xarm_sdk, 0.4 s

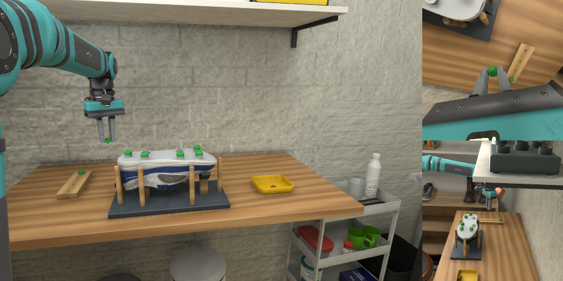R 707 136 175, 0 1 -100, -71 70 1, 20. Camera -71 -269 398, 96 8 -27, 9 -100 1
arm.set_servo_cartesian([707.0, 135.6, 175.2, 179.7, 0.3, -134.8])
arm.set_gripper_position(158)

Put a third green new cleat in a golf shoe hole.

arm.set_servo_cartesian([697.6, 37.9, 203.3, 180.0, 0.1, -86.5])
arm.set_gripper_position(2)
